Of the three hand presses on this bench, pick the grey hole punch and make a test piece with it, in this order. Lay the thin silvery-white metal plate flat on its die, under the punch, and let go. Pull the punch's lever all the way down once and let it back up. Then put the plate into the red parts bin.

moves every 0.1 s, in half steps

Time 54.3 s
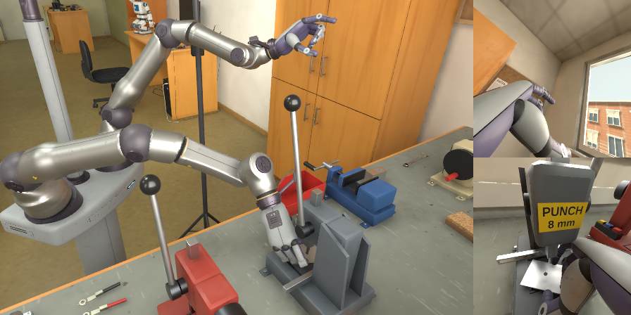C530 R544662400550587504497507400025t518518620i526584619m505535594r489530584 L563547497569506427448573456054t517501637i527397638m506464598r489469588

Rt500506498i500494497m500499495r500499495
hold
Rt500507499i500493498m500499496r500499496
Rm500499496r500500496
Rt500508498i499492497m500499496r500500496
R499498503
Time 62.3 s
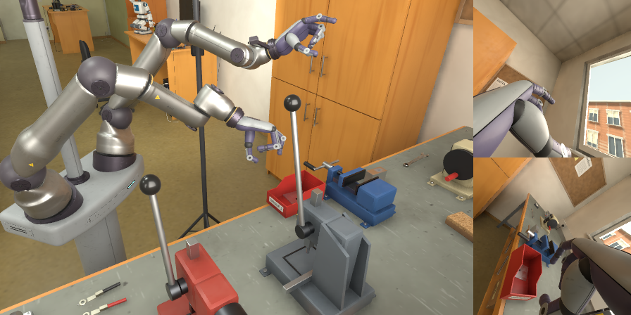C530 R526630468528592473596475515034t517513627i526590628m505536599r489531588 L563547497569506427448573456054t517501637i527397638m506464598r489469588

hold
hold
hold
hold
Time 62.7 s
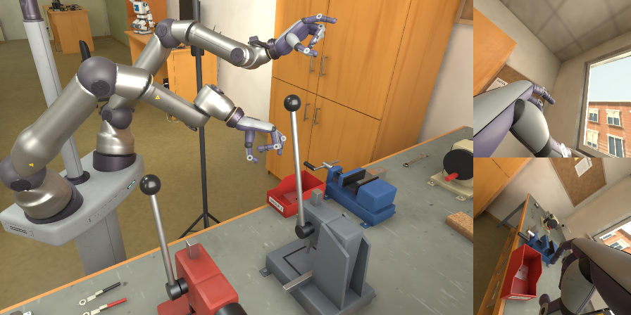C530 R526630468528592473596475515034t517513627i526590628m505536599r489531588 L563547497569506427448573456054t517501637i527397638m506464598r489469588

done
